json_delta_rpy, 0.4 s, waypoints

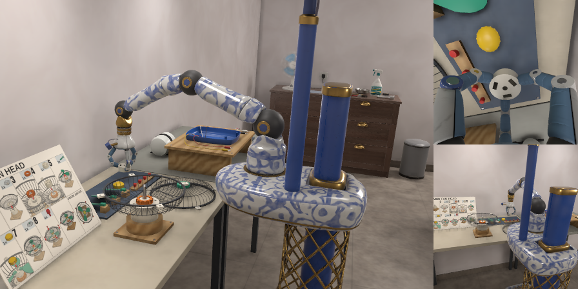R 671 -54 59, 1 0 -100, 71 -71 1, 46, tips 0 -32 138, 26 15 133, -27 14 133. Base. Camera -200 1497 682, 28 -92 -28, -95 -30 4

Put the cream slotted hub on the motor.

{"arm": {"position": {"x": -64.8, "y": 86.1, "z": 68.5}, "rotation": {"roll": -3.2, "pitch": -22.4, "yaw": 12.4}, "grip": 0.22, "thumb": {"thumb_x": 0.0, "thumb_y": 15.0, "thumb_z": -7.0}, "index": {"index_x": -16.8, "index_y": -9.4, "index_z": -8.7}, "middle": {"middle_x": 17.3, "middle_y": -9.1, "middle_z": -8.7}}}
